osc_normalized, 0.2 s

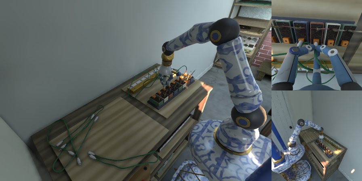R 524 -108 950, 1 -1 -100, 50 87 0, 0, tips 0 -13 145, 4 3 147, -4 3 147. Base. Camera 99 584 1537, 55 -55 -63, -72 -69 -3

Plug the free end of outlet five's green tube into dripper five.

[0.000, 0.000, 0.000, 0.000, 0.000, 0.000, 0.94, 0.000, 0.000, 0.000, 0.000, 0.000, 0.000, 0.000, 0.000, 0.000, 0.000, 0.000, 0.000]
